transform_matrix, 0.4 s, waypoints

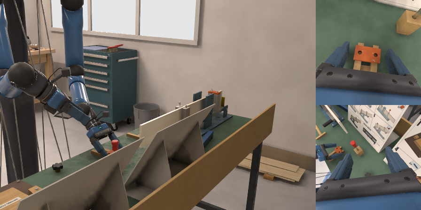R 632 -260 287, 39 66 -64, 86 -51 0, 80. L 514 17 34, 76 0 -64, 0 -100 0, 88. Base. Camera 1411 -989 634, -53 80 -28, 83 56 3
right matrix: 0.327 0.861 0.389 0.632 0.551 -0.508 0.662 -0.260 0.768 -0.003 -0.641 0.287; gripper: 0.080
left matrix: 0.644 -0.002 0.765 0.514 -0.001 -1.000 -0.002 0.017 0.765 0.001 -0.644 0.034; gripper: 0.088
base: 0.000 0.000 0.000

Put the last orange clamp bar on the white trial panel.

right matrix: 0.328 0.861 0.389 0.632 0.551 -0.508 0.662 -0.260 0.768 -0.003 -0.641 0.287
left matrix: 0.645 -0.002 0.764 0.514 -0.001 -1.000 -0.002 0.017 0.764 0.000 -0.645 0.035; gripper: 0.051
